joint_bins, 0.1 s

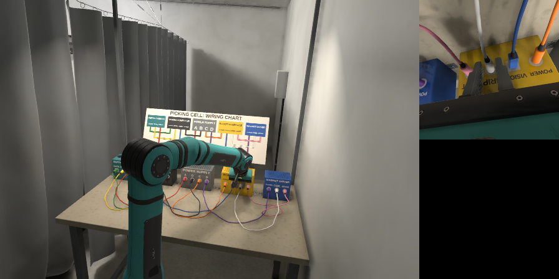R joints 38 -2 112 19 44 -38, 608 -369 70, 49 -10 -87, 20 98 0, 22. Base. Camera -642 -194 721, 95 -1 -31, 0 -100 3

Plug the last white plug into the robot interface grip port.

128 125 128 127 131 129 63 128 128 128
